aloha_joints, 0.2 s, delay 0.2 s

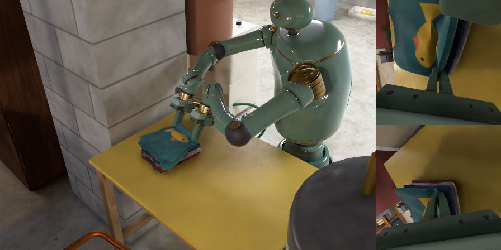R joints 87 10 -86 82 -145 78 105, 601 58 88, 38 29 -88, -69 -55 -47, 7. L joints 81 31 -83 113 93 -133 73, 519 159 86, 37 29 -88, -70 -54 -47, 7. Torso joints 217. Base. Camera 515 1500 1098, 2 -82 -58, -100 0 -3
[1.407, 0.542, -1.454, 1.974, 1.629, -2.329, 1.279, 0.06, 1.517, 0.171, -1.496, 1.426, -2.538, 1.356, 1.834, 0.06, 0.217, 0.000, 0.000, 0.000]

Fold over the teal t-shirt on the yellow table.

[1.403, 0.582, -1.452, 2.003, 1.635, -2.321, 1.285, 0.04, 1.517, 0.137, -1.498, 1.403, -2.539, 1.356, 1.831, 0.04, 0.216, 0.003, 0.000, -0.022]
